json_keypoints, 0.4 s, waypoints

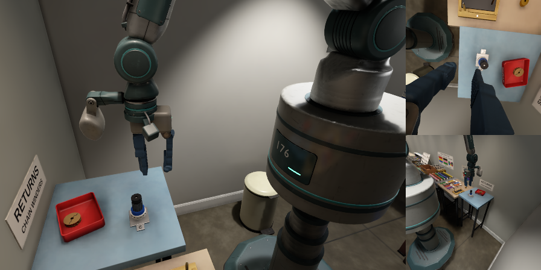R 511 -87 155, 0 -1 -100, 96 -27 0, 36. Base. Camera 580 373 496, -36 -80 -49, -92 40 3
{"arm": {"points": [511.2, -86.8, 274.8, 483.8, -80.1, 154.9, 537.8, -94.9, 154.7]}, "base": [0.0, 0.0, 0.000]}

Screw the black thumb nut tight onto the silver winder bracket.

{"arm": {"points": [505.9, -85.2, 281.4, 476.9, -81.4, 161.7, 532.4, -89.1, 161.1]}}
